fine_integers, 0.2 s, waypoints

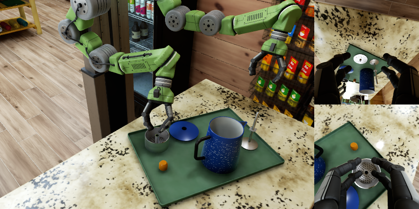R 476 -253 97, 27 -51 -82, -89 -46 -1, 23, tips 18 -19 147, 18 19 147, -18 19 147, -18 -19 147. L 648 214 191, 3 -34 -94, 100 8 0, 77, tips 18 47 147, 18 -46 147, -18 -46 147, -18 46 147. Base. Camera 962 -796 730, -54 60 -59, 74 68 2
47551,-25261,9745,23391,-14178,7414,2272,1842,-1940,14687,1842,1932,14658,-1842,1923,14670,-1842,-1922,14670,64809,21441,19108,19383,21064,-3399,7733,1843,4693,14688,1842,-4640,14686,-1842,-4639,14686,-1842,4642,14685,0,0,0

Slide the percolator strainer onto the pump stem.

47585,-25280,9392,23429,-14161,7407,2322,1842,-1931,14671,1842,1980,14688,-1842,1998,14687,-1842,-1998,14686,64788,21425,19119,19384,21066,-3397,7794,1843,4723,14610,1842,-4744,14635,-1842,-4743,14635,-1842,4746,14635,-9,2,-1
